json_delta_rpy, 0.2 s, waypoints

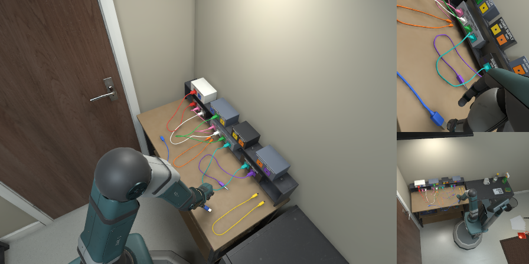R 144 -387 78, -16 -8 -98, 42 -91 0, 15, tips 15 26 124, 15 68 125, 6 44 74. Base. Camera -153 -144 977, 55 -35 -76, -51 -86 3

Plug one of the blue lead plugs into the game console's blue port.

{"arm": {"position": {"x": -0.8, "y": -0.1, "z": 0.2}, "thumb": {"thumb_x": -0.1, "thumb_y": -0.5, "thumb_z": 0.0}, "index": {"index_x": -0.1, "index_y": -0.2, "index_z": 0.0}, "middle": {"middle_x": -0.1, "middle_y": 0.6, "middle_z": -0.4}}}
